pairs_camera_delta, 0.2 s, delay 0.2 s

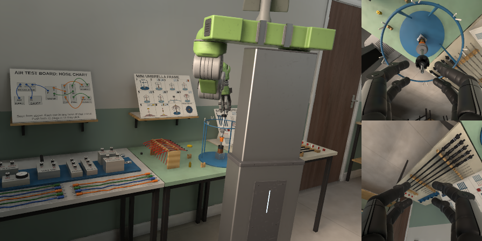R 697 -68 1724, 15 78 60, -96 -5 29, 39, tips 18 -28 147, 18 27 146, -18 27 146, -18 -27 146. L 282 -69 1776, 9 98 16, 38 -18 91, 47, tips 18 31 147, 18 -31 147, -18 -31 146, -18 31 146. Base. Camera 639, 7 -97 -22

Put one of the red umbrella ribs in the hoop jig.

R: position x=+0 y=+0 z=+0 thumb thumb_x=+0 thumb_y=+0 thumb_z=+0 index index_x=+0 index_y=+1 index_z=+1 middle middle_x=+0 middle_y=+1 middle_z=+1 ring ring_x=+0 ring_y=-1 ring_z=+1 | L: position x=-23 y=-12 z=-1 rotation rx=+0.9 ry=-5.8 rz=-1.6 grip=-22 thumb thumb_x=+0 thumb_y=-13 thumb_z=-1 index index_x=+0 index_y=+12 index_z=+0 middle middle_x=+0 middle_y=+11 middle_z=+0 ring ring_x=+0 ring_y=-11 ring_z=+0 | base forward=+0 left=+0 turn_left=+0.0
